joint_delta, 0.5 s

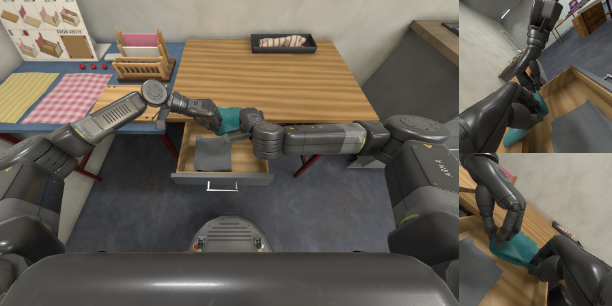R joints 77 35 -93 125 13 -83 89, 481 -49 835, 32 7 -94, 94 12 33, 0, tips 14 36 126, 19 51 126, 3 51 127, -13 47 122, -27 49 110. L joints 67 42 -68 95 113 -51 -56, 479 52 835, 2 -36 -93, -3 93 -36, 1, tips 15 -36 126, 23 -53 126, 3 -51 127, -13 -47 122, -28 -49 109. Torso joints 220. Base. Head 0 54. Camera 120 0 1288, 49 0 -87, 0 -100 0

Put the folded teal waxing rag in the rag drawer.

R477490499512523463512500t504524492i500486495m501492497r500499499l500500500 L465523492546477534505499t502476491i498511496m501509496r500500500l500499500
